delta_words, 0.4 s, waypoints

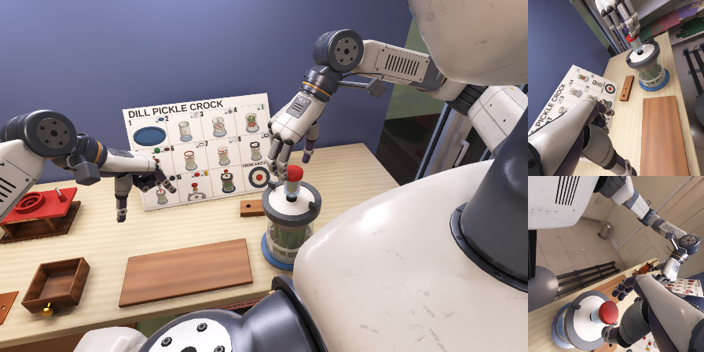R 52 349 463, -2 100 5, -76 1 -65, 56, tips 15 11 124, 24 82 125, 6 82 125, -10 40 66, -21 39 59. L -245 404 422, 0 100 0, -70 0 -72, 69, tips 15 12 123, 15 -101 125, 7 -43 74, -10 -40 66, -22 -39 59. Base. Camera 621, -1 63 78, 100 2 0

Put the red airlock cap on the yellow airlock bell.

R right 1 up 7 away 1 tipnear 1t500500500i500500500m500501500r500500499l500500500 L right 1 open 1t500499500i500497499m500499499r500500500l500500500 B500499499
